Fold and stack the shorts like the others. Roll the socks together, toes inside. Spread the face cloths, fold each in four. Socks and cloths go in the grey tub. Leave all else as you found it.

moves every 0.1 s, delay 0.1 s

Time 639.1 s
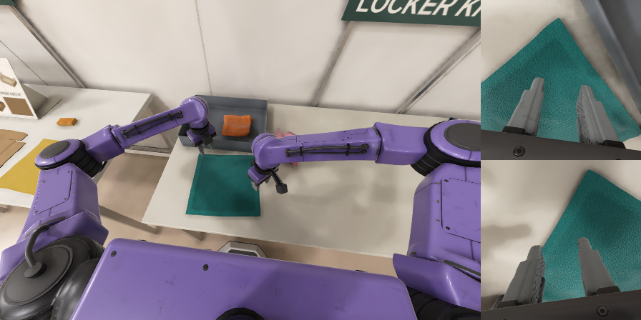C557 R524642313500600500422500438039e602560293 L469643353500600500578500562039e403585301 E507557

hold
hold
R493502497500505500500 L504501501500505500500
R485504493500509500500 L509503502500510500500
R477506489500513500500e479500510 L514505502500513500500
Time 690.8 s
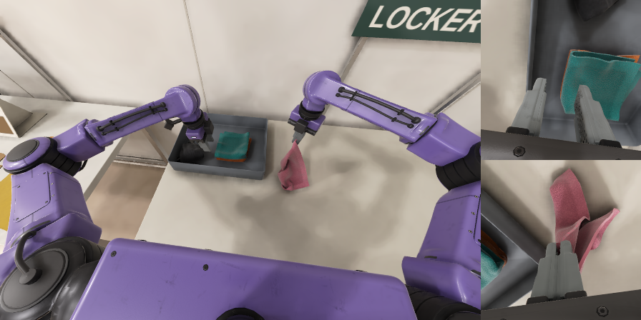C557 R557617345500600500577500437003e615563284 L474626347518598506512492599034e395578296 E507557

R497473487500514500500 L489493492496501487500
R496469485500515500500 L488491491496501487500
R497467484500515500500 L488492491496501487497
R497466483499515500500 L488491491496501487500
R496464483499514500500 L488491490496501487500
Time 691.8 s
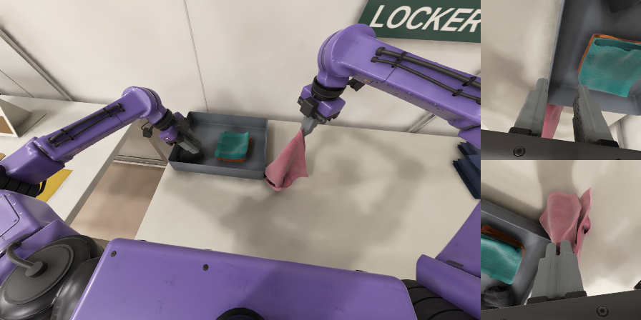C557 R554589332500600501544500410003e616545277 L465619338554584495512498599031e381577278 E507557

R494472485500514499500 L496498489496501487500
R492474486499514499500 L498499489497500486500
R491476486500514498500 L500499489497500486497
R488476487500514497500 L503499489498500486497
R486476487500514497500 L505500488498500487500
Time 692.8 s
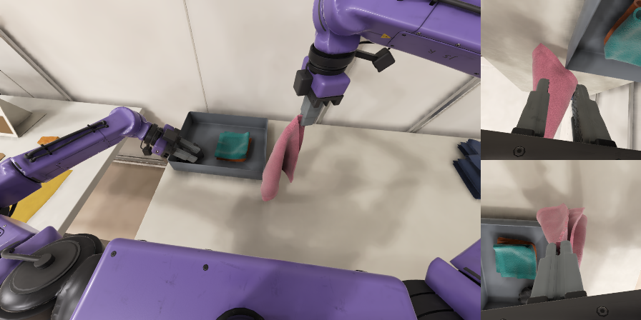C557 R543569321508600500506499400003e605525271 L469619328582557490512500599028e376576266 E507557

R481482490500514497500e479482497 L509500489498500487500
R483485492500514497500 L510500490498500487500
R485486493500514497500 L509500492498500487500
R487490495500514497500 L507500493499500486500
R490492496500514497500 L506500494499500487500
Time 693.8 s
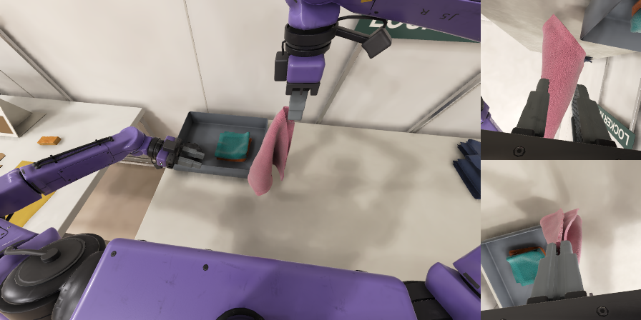C557 R535562317513599497479500402003e594516268 L473619324593534489512500599028e375577264 E507557

hold
hold
hold
hold
B495500500
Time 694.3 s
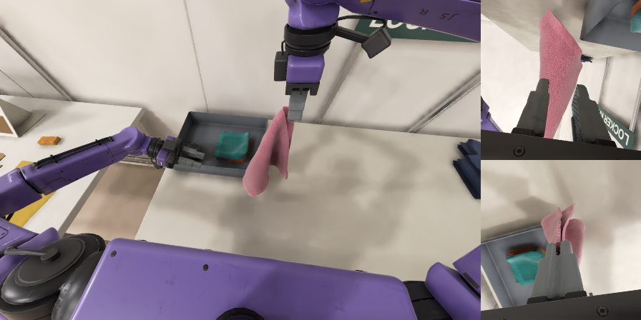C557 R535562317513599497479500402003e594516268 L473619324593534489512500599028e376577264 E507557

B483500499
B467500499
B453500498
B445500498
B442500498
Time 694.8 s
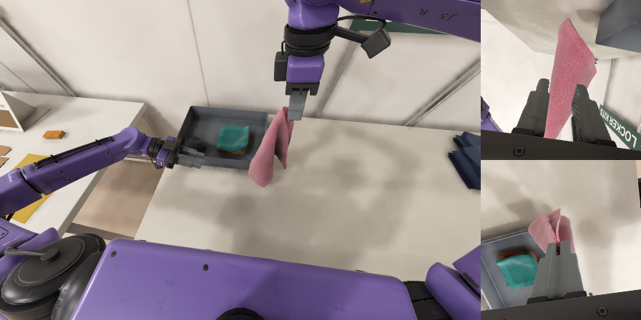C557 R535562318513599497480500402003e594516272 L473619324593534489512500599028e376577267 E507557

R500500499501501500500 B445500498
B455500498
R501501504 B469500498
hold
R501502506499500500500
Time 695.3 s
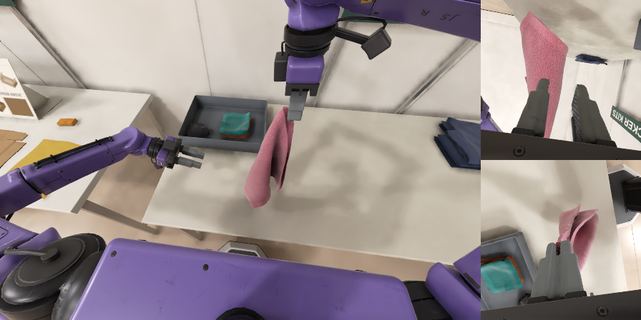C557 R535562318514599498479501402003e594516270 L473618325593534489512500599028e376577265 E507557

R501502506
hold
hold
hold
hold
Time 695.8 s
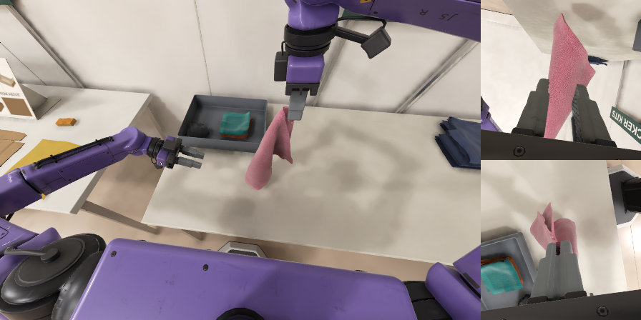C557 R535562318514599497479500402003e594516269 L473619324593534489512500599028e376577264 E507557

hold
hold
hold
hold
hold
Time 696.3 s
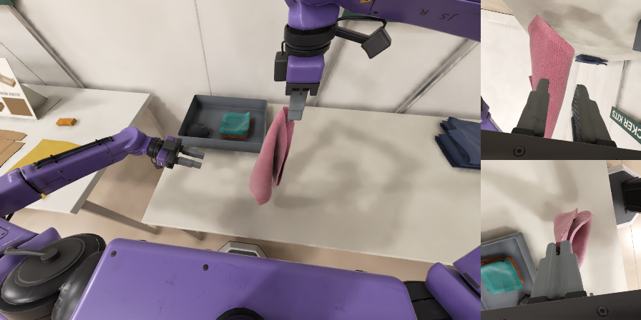C557 R535562318514599497479500402003e594516268 L473619324593534489512500599028e376577264 E507557

hold
hold
hold
hold
hold
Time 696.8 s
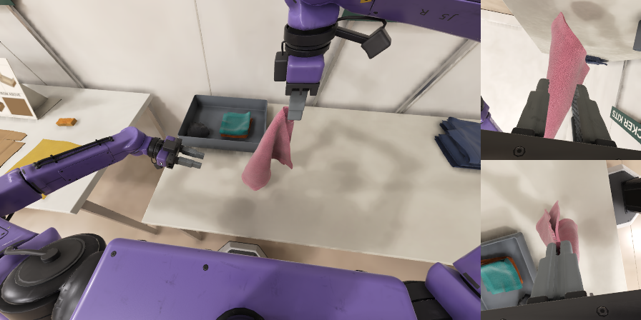C557 R535562318514599497479500402003e594516268 L473619324593534489512500599028e376577264 E507557

hold
hold
hold
hold
hold
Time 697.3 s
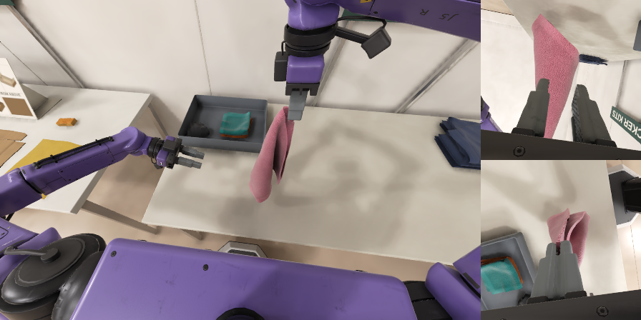C557 R535562318514599497479500402003e594516268 L473619324593534489512500599028e376577264 E507557

hold
hold
hold
hold
hold
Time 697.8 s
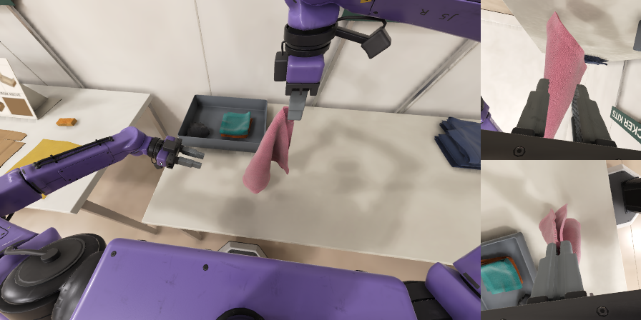C557 R535562318514599497479500402003e594516268 L473619324593534489512500599028e376577264 E507557

hold
hold
hold
hold
hold
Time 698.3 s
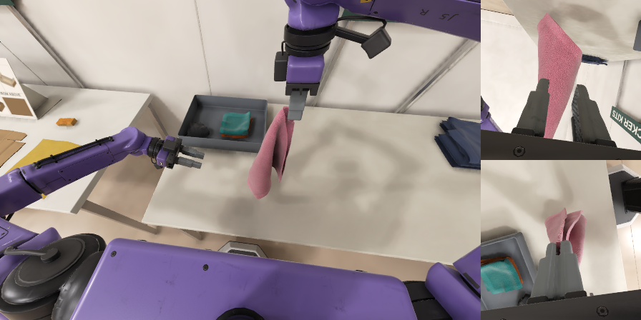C557 R535562318514599497479500402003e594516268 L473619324593534489512500599028e376577264 E507557

hold
hold
hold
hold
hold
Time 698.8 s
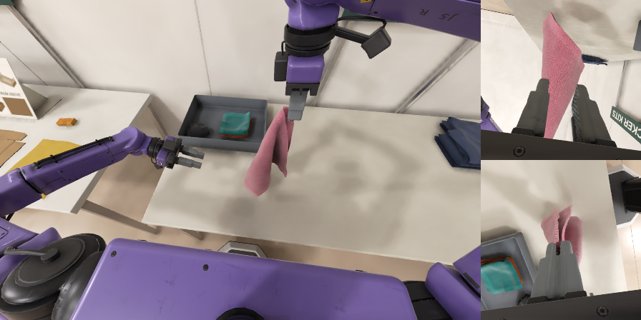C557 R535562318514599497479500402003e594516268 L473619324593534489512500599028e376577264 E507557

hold
hold
hold
hold
hold
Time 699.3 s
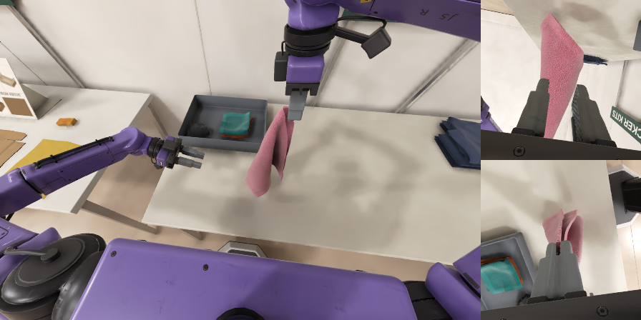C557 R535562318514599497479500402003e594516268 L473619324593534489512500599028e376577264 E507557

hold
hold
hold
hold
hold
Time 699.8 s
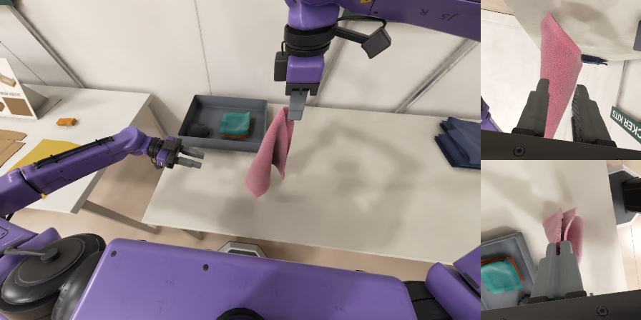C557 R535562318514599497479500402003e594516268 L473619324593534489512500599028e376577264 E507557

hold
hold
hold
hold
hold
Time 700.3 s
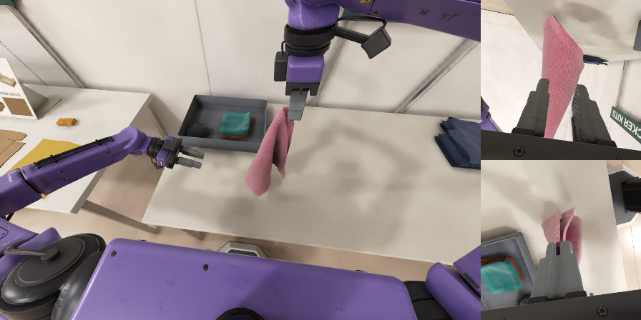C557 R535562318514599497479500402003e594516268 L473619324593534489512500599028e376577264 E507557

hold
hold
hold
hold
hold
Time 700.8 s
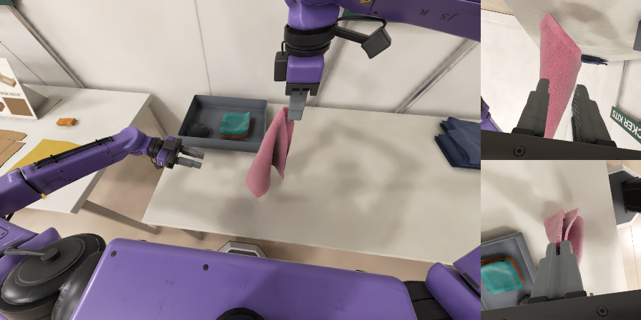C557 R535562318514599497479500402003e594516268 L473619324593534489512500599028e376577264 E507557

hold
hold
hold
hold
hold
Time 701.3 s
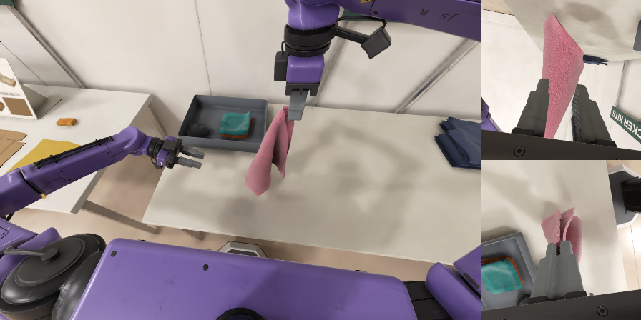C557 R535562318514599497479500402003e594516268 L473619324593534489512500599028e376577264 E507557

hold
hold
hold
hold
hold
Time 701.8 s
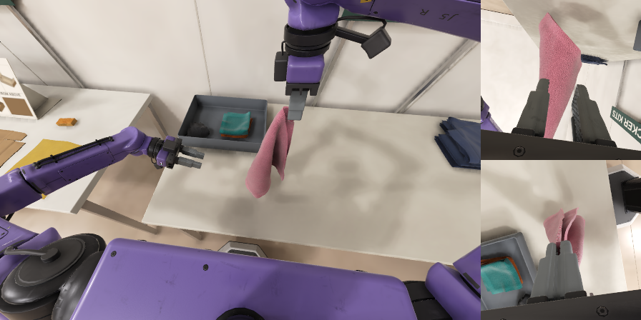C557 R535562318514599497479500402003e594516268 L473619324593534489512500599028e376577264 E507557

hold
hold
hold
hold
hold
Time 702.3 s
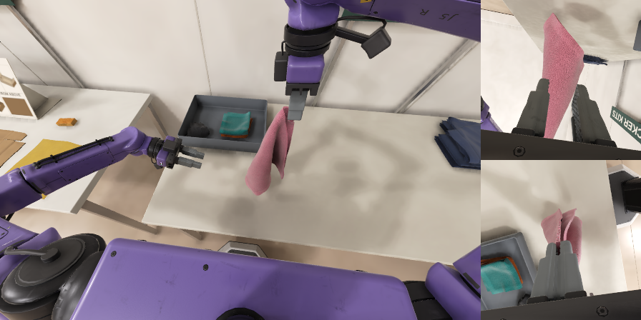C557 R535562318514599497479500402003e594516268 L473619324593534489512500599028e376577264 E507557

hold
hold
hold
hold
hold
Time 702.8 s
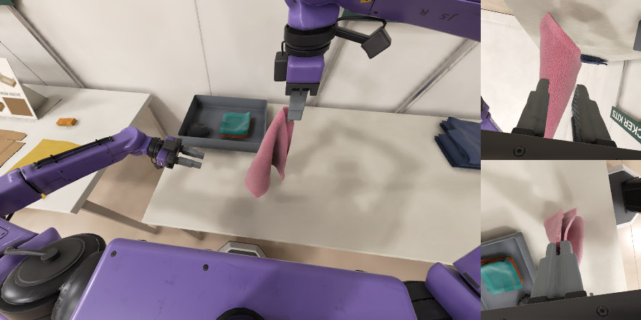C557 R535562318514599497479500402003e594516268 L473619324593534489512500599028e376577264 E507557

hold
hold
hold
hold
hold
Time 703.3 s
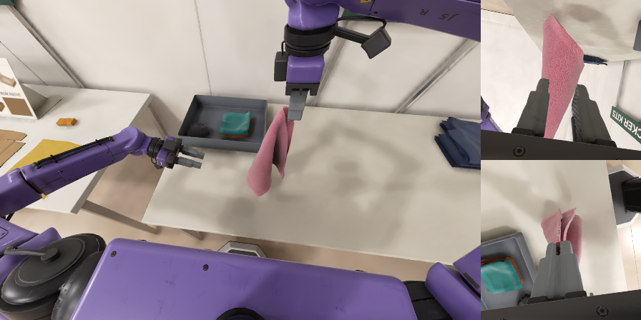C557 R535562318514599497479500402003e594516268 L473619324593534489512500599028e376577264 E507557

hold
hold
hold
hold
hold
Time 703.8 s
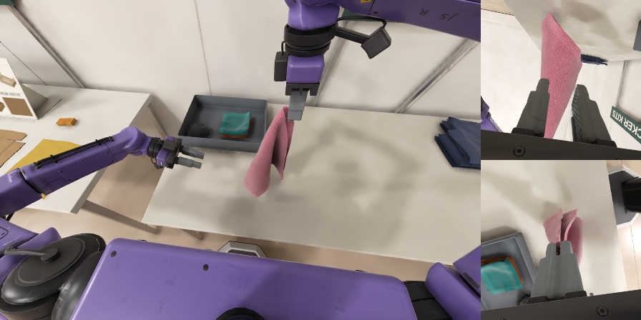C557 R535562318514599497479500402003e594516268 L473619324593534489512500599028e376577264 E507557

hold
hold
hold
hold
hold
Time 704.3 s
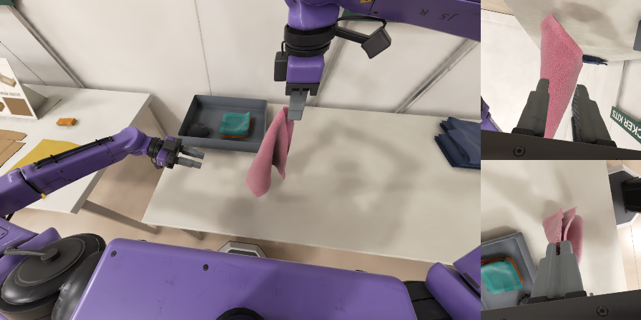C557 R535562318514599497479500402003e594516268 L473619324593534489512500599028e376577264 E507557

hold
hold
R500500500500501500500
R500500500500505500500 L500500499500499500500
R500500500501510500500 L500501499500498500500
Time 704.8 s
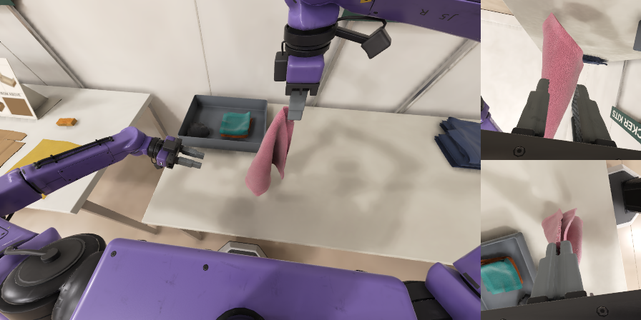C557 R535563318514599497477500403003e594516268 L473619324593534489512500599028e376577264 E507557

R500500500501514501500 L501502498500497499500
R500499499501515501500 L501502497500496499500
R500499499501515501500 L501502496500496499500
R500500500501515501500 L501502496500496499500
R500500500501515501500 L501502496500496499500
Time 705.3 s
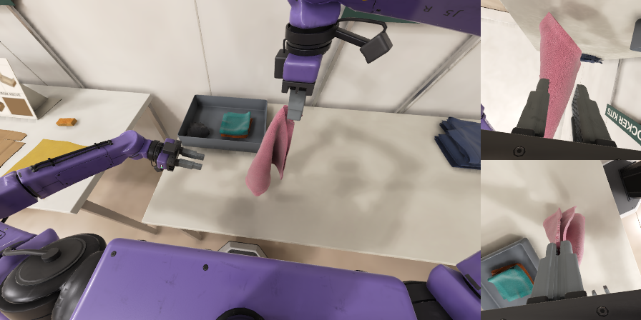C557 R535562318512599496459501409003e592514266 L473620323594533494507500600028e375576261 E507557

R500500500500515501500 L501502496
R500500500500516501500 L502503496500497500500
R500501500500516501500e498498497 L502503495500496500500
R500500500501516501500 L502503495500496499500
R500500499501515501500 L502503494500496499500
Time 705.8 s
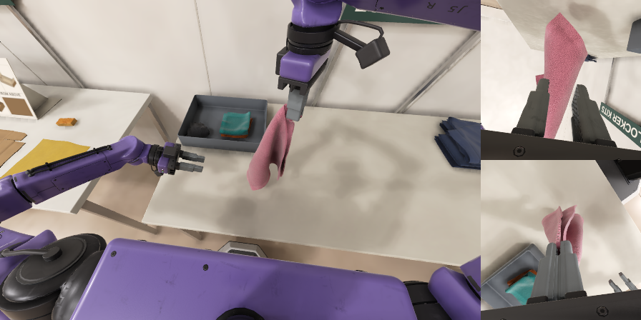C557 R535563318509599494440501420003e591513264 L474621321595532498502500600028e374575259 E507557

R500500499501515500500 L502503495500496499500
R500501500501515500500 L502503495
R500501500501516500500 L502503494500497499500
R500500500501516501500 L502504494500496499500
R500500500501515501500 L503504494500496499500
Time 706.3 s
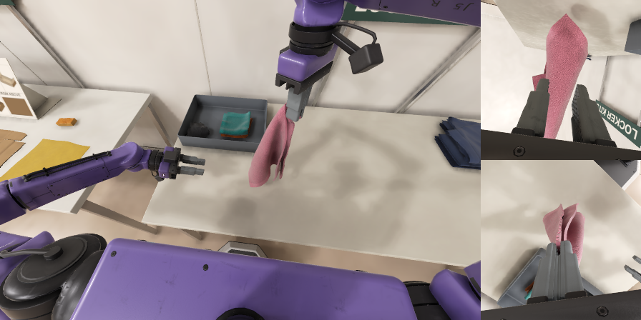C557 R535563318507600493423501437003e590511261 L475622319595531504496500600028e374573256 E507557

R500500500501515501500e500498497 L503504494500496500500
R499500500501515501500 L502504494500497500500
R500501500500515501500 L502504494500497500497
R500501500500516501500 L502504494500496499497
R500501500500516501500 L503503494500496499497
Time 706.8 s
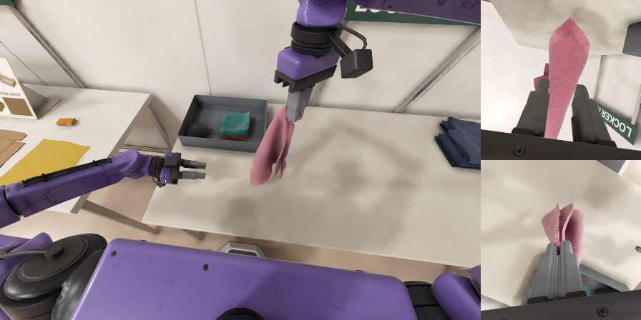C557 R535563318505600493412501452003e589510260 L476624317595531508491500600025e373572254 E507557

R500500499501516501500 L503503494500496499500
R500500499501515501500 L503503494500496499500
R500500500501515501500 L503503494
R500500500501515500500e502500499 L503503494500497500500
R500500500501516500500e505503502 L503503495500497500500
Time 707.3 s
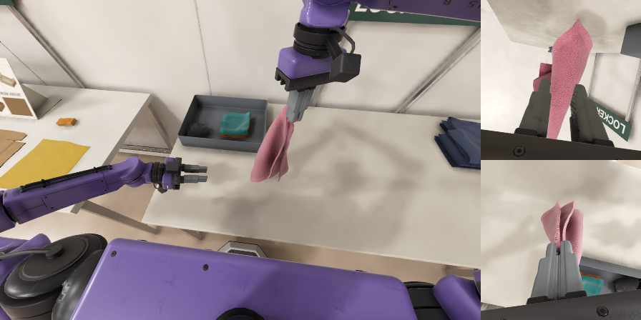C557 R535563318502600493404500473003e588508258 L477625314595529513486500599025e373572253 E507557

R499501500501516500500 L504503494500496499500
R500501500501516500500 L504504494
R500501500501516500500e502500499 L505504493500497499500
R500500500501516500500e505502501 L505504493500497499500
R499500500501516500500 L505504492500497499500
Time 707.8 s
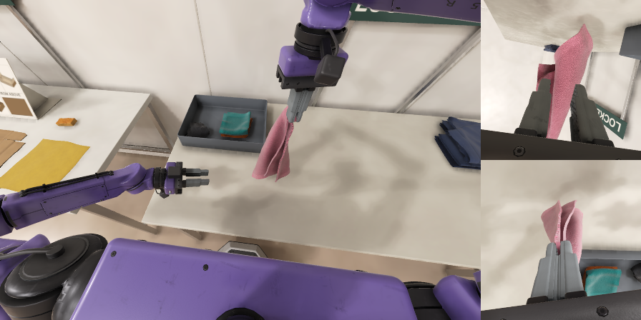C557 R535564318501600494400500497003e590509258 L479627311594528518481500598025e373571251 E507557

R500500500501516500500 L506504492500497499500
R500501500502515500500e502500499 L506503492501497499500
R499500500502515500500e505502501 L506503491501497499500
R499500500502516500500 L506504492500497500500
R500500500501516500500 L507504492500497500500
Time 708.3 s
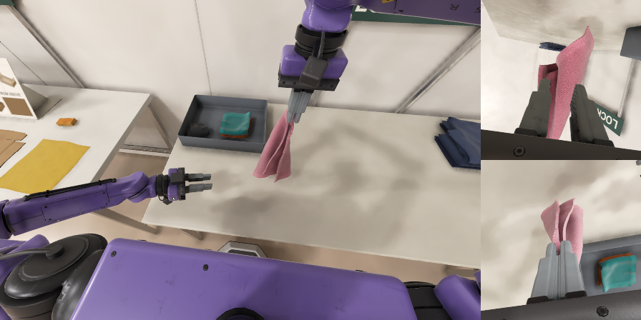C557 R534564318500600496401500517003e591509258 L481628308594527522477500597025e373571251 E507557

R500501500501516499500e501500499 L507504493500497499500
R500501500501516499500e504502502 L506503493500497499500
R500501500501516500500 L505503493500497499500
R500500500501516500500e504502501 L505503494500497499500
R500501500501516500500e504503501 L504503495500497499500
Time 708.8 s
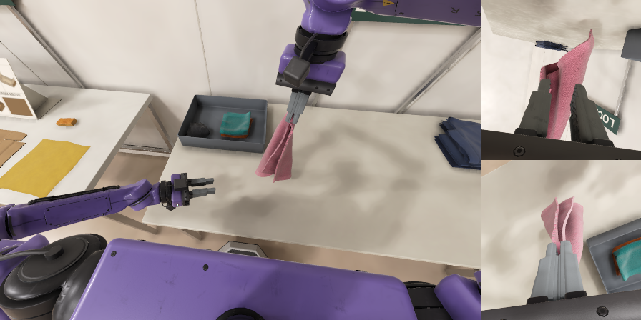C557 R534565318500600498408501539003e592509257 L484630305593526526473500596025e373572250 E507557

R500501499501516500500 L504502496500497499500
R500501500502516500500e501499498 L503501496501497499500
R500501500502515500500e501500499 L502501497501497499500
R500501500501515499500e503502502 L502501498500497499500
R500502500501511500500 L501501499500498500500
